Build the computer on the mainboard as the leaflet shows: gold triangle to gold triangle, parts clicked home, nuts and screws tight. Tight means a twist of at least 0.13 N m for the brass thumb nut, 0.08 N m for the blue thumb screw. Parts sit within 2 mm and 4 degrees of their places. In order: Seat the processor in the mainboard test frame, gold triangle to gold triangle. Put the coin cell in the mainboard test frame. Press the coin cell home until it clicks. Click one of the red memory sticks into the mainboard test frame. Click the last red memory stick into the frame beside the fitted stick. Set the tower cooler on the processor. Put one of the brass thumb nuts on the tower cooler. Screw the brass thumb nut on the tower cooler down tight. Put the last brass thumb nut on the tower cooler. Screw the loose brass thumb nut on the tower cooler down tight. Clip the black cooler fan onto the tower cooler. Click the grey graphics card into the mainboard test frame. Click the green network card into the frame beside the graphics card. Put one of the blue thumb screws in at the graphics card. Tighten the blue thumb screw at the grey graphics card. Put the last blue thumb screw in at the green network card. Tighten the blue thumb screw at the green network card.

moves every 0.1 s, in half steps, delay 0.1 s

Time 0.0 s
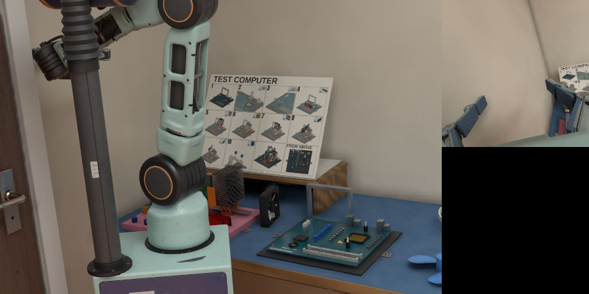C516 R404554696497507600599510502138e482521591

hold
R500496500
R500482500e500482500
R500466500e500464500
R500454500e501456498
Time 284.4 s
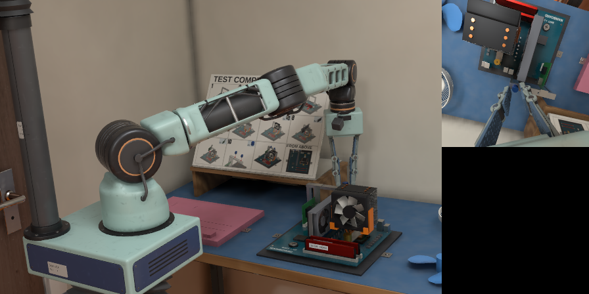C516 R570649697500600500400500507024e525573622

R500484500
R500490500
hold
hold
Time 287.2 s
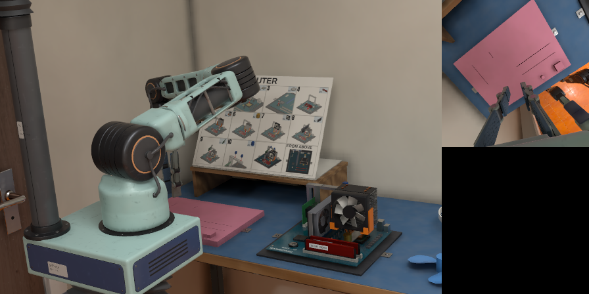C516 R448657720501600500567499426030e499572651

R414524516501440503500
R429524514502448501500
R443526512502458501500
R448528510500468500500
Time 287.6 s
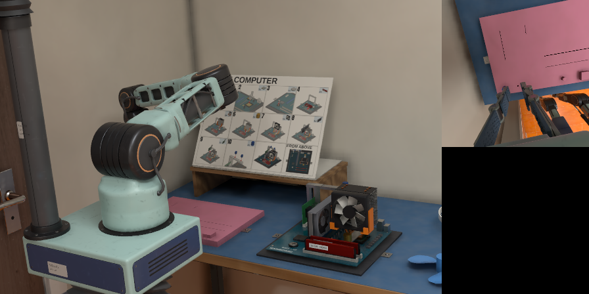C516 R431662723500600500591500459030e488576658

R458526508500480500500
R469522505502490501500
R486512502
hold
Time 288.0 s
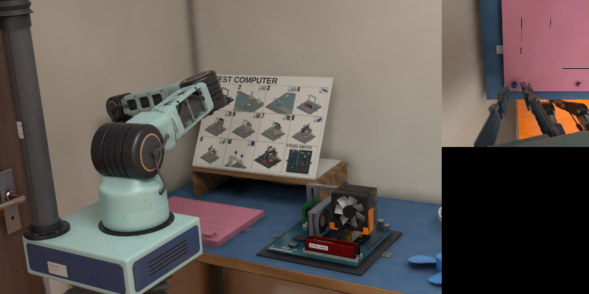C516 R425667724500600500595500468030e482579661

hold
hold
hold
R499512502
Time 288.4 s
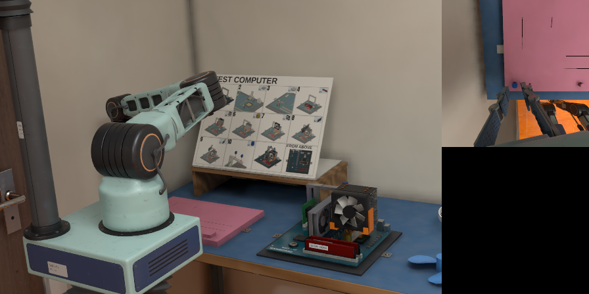C516 R425667724500600500595500468030e483579661

R499524502
R497528501498500499500e494520504
R498524499e496522503
R500520500
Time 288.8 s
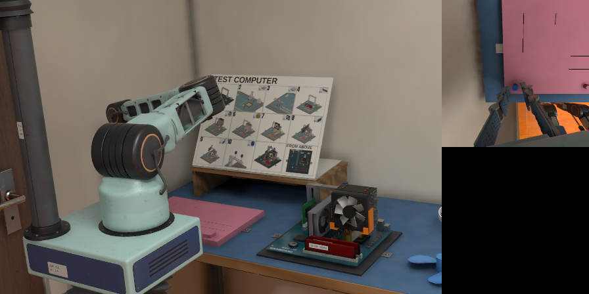C516 R424672725500600500595500468030e481583661

R502518501
hold
hold
R498498499500500500479
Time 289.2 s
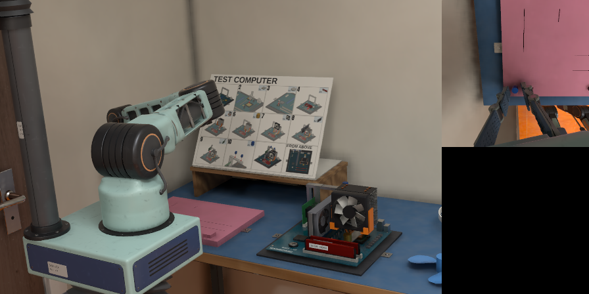C516 R424675725500600500595499468030e481585662

hold
hold
hold
hold
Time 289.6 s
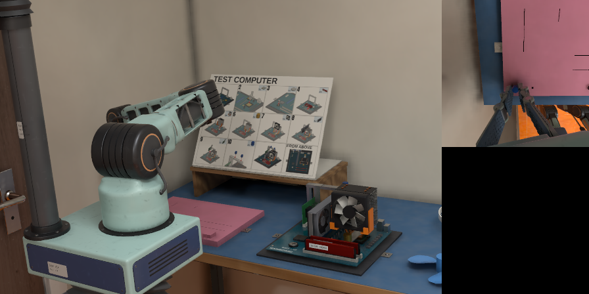C516 R424674725500600500595499468014e481585662

hold
R500500500500500500495
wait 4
R500488500
R502472501500498500500
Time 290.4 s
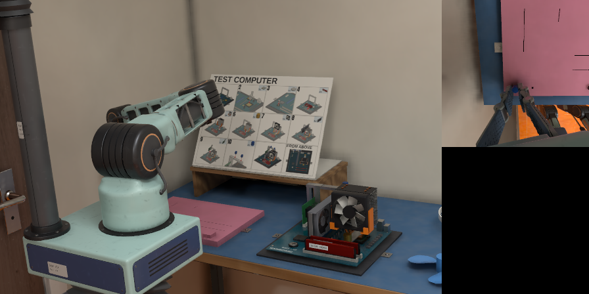C516 R424674725500600500595500468014e481584661

R510458498500490500500
R521452497500478500500
R536452495500464500500
R551456492500452500500
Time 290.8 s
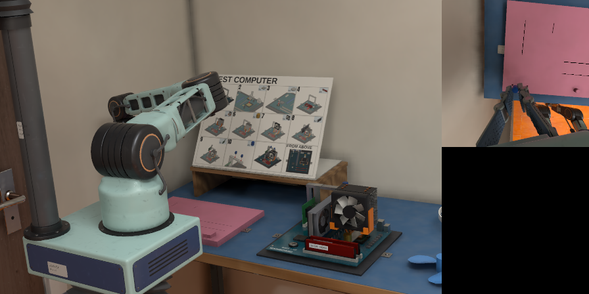C516 R429664724500600500599500484014e486578659

R571460491500440500500
R590464489498432499500e560490465
R603468486498432499500
R608474484500434500500
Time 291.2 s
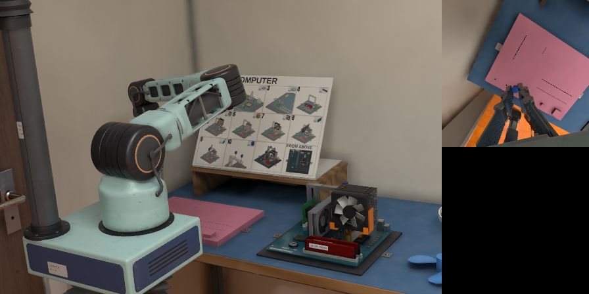C516 R447656722500600500595500532014e499575651

R613476482500436500500
R615480483498440499500e559500449
R614482485498442499500e550502453
R615484483498442499500e546500451
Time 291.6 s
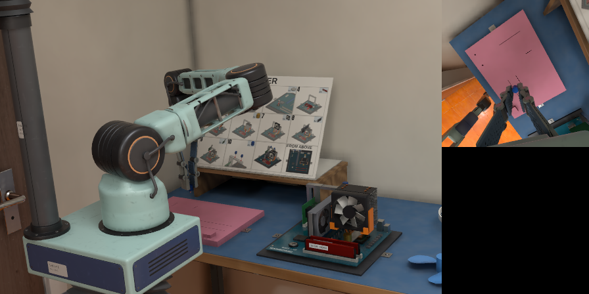C516 R473651718500600500571500571014e512574640

R615484483499444497500e542500451
R617488484501444498500e538504454
R617490484500444500500
R617488484500444500500
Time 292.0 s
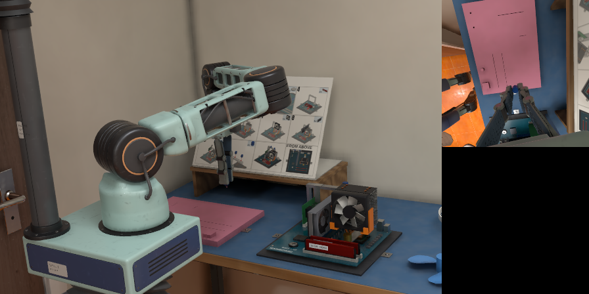C516 R498648714500600500535500594014e521575629

R614488485501442498500
R615490483499440497500
R615494483499438497500e515512478
R615496483501434498500
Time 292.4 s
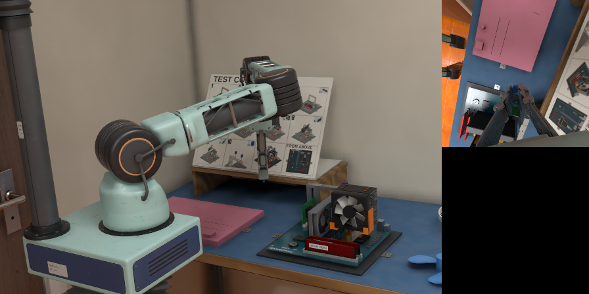C516 R524646711500600500491500600014e525576623

R606498483501432498500
R596496485501434498500
R578500491501442498500
R563502493501450498500
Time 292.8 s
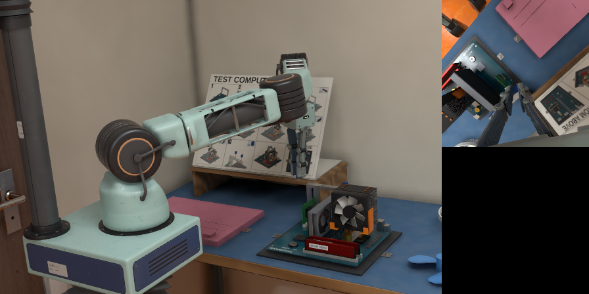C516 R545645707499600501446499584014e526577621

R552504494500458496500
R546504493499466497500
R538506494500478500500
R531506495500490500500
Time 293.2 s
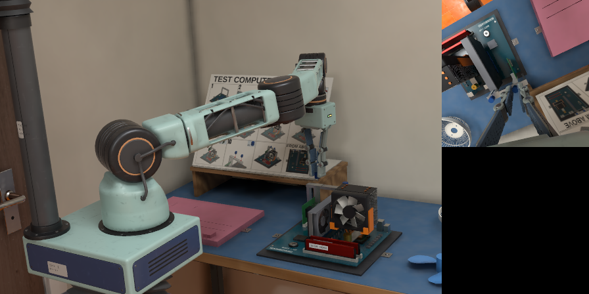C516 R555646706500600500427499568014e525579623

R517504497501496498500
hold
hold
hold
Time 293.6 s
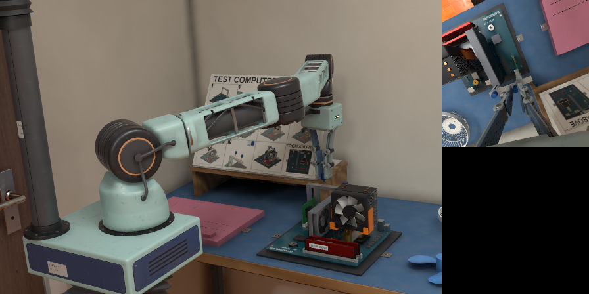C516 R557647705500600501425500567014e525579623

hold
R497502501
R497506501
R497510501501500498500
R500510500
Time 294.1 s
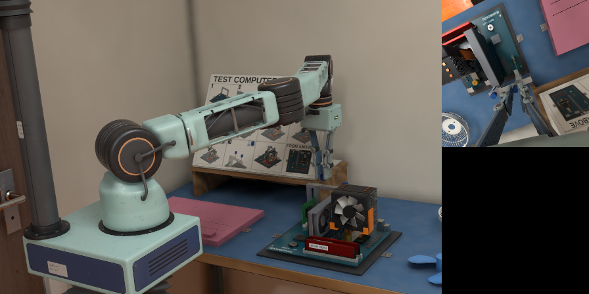C516 R557648706501600501425500567014e526579623

R500508500
R501508498
R500508500
R500506500
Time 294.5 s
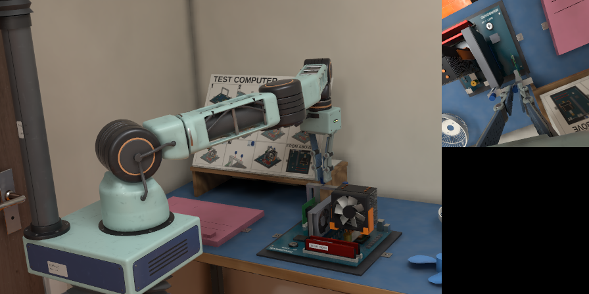C516 R557650706501600501425500567014e526580622

R500504500
hold
hold
R500502500500516500500
R500500500500536500500
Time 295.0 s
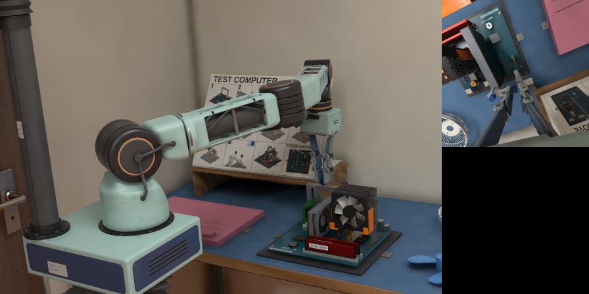C516 R557650706501600501429500570014e526580622

R500500500499566502500
R500500500501594503500e500506500
R500500500502606501500
R500500500502608501500
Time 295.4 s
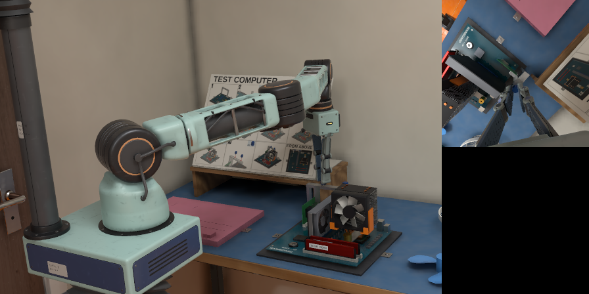C516 R557650706501600501484500599014e526581623

R500500500502610501500
R500500500502608501500
R500500500502610501500
R500500500502610501500
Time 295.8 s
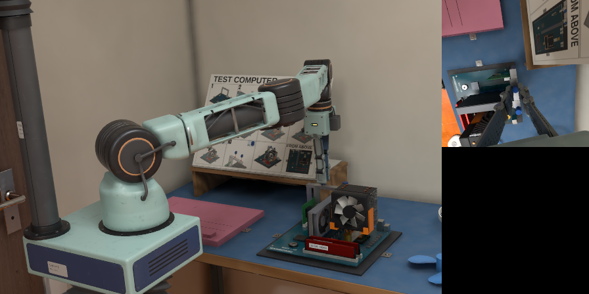C516 R557650706501600501562499579014e526579623

R500500500502610501500
R500500500502608501500e502504496
R500500500502608501500
R500500500502608501500
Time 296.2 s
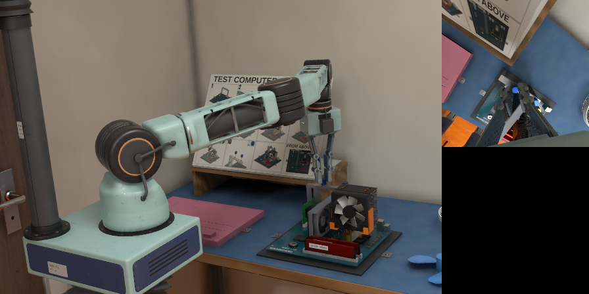C516 R557650706501600501600499507014e526579623

R500500500502608501500
R500500500501608503500
R500500500501608503500
R500498500501610503500
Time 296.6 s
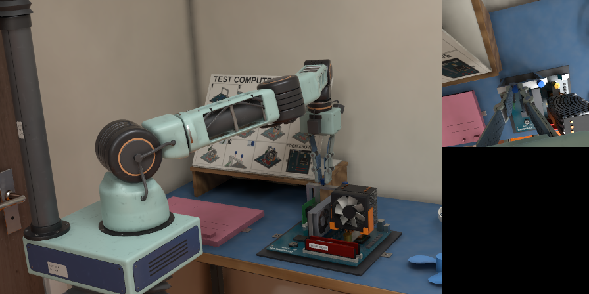C516 R557650706501600501573500432014e525578623

R500498500502608501500
R500498500502608501500e502498501
R500498500502610501500
R500498500501608503500
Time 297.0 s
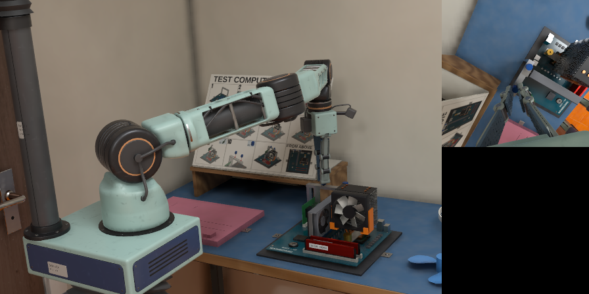C516 R557650706501600501500501400014e525577623

R500498500501608503500
R500498500502610501500
R500498500500610500500e499498502
R500498500500608500500
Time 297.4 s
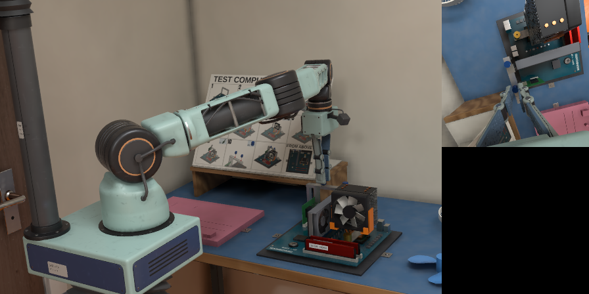C516 R557650706501600501426501432014e525576623

R500498500502610501500
R500498500502604501500
R500498500502578501500
R500498500500548500510
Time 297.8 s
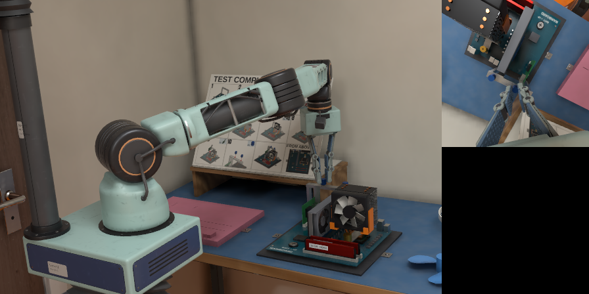C516 R557650706501600501400501499014e525574623

R500498500500508500507
R500500500500474500500
R500502500500436500500
R500502500498406499500
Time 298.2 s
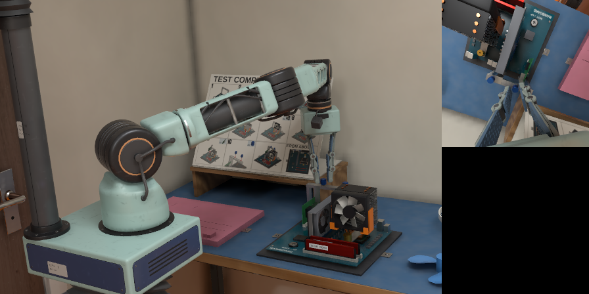C516 R557650706501600501402501482021e525574623

R500500500498394499500
R498500499500394500500e504510495
R498500499500392500500
R500500500499390497500
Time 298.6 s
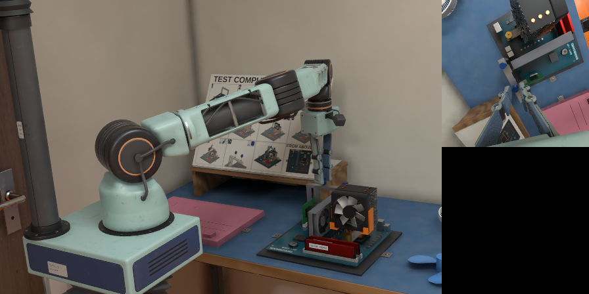C516 R557650705501600501445501416021e525576623

R500500500499394497500
R500500500498392499500
R503500499498392499500
R500500500498392499500e501512498
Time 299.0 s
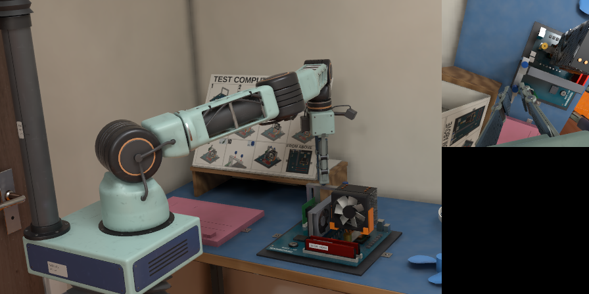C516 R557650706501600501523500403021e525577623

R500500500500392500500
R500502500500392500500
R500500500501394498500
R500500500499392497500
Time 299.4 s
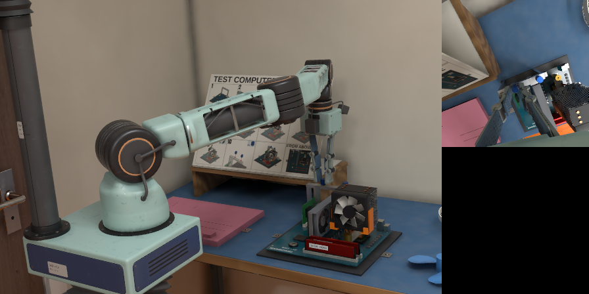C516 R557650706501600501587500450021e526578623

R500500500499392497500
R500500500498392499500
R502500501498392499500
R500500500500392500500
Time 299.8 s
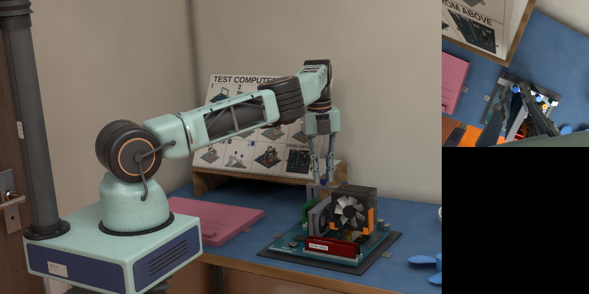C516 R557650706501600501596499529021e526579623

R500500500500392500500e503512499
R500500500498392499500
R500502500498392499500
R500500500501392498500
